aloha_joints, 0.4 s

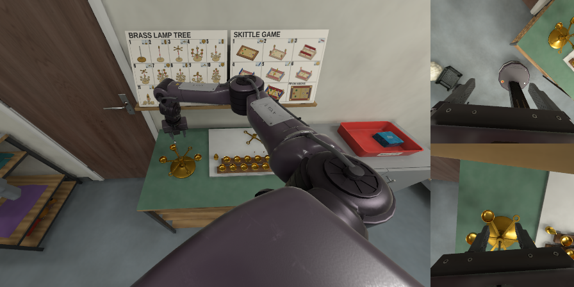R joints 86 28 -98 62 -73 -8 147, 640 -219 196, 18 -7 -98, -40 -92 -1, 52. L joints 162 38 -136 111 -81 50 144, 415 233 502, 0 0 -100, 0 -100 0, 110. Torso joints 845. Base. Head -39 50. Camera 117 -47 752, 50 -40 -77, -62 -78 0
[2.827, 0.663, -2.378, 1.937, -1.416, 0.869, 2.511, 1.00, 1.508, 0.489, -1.706, 1.077, -1.282, -0.133, 2.572, 0.47, 0.845, 0.000, 0.000, 0.000, -0.674, 0.872]

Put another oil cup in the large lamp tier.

[2.827, 0.661, -2.378, 1.934, -1.417, 0.870, 2.510, 1.00, 1.515, 0.806, -1.676, 1.407, -1.341, -0.146, 2.692, 0.47, 0.845, 0.000, 0.000, 0.000, -0.674, 0.872]
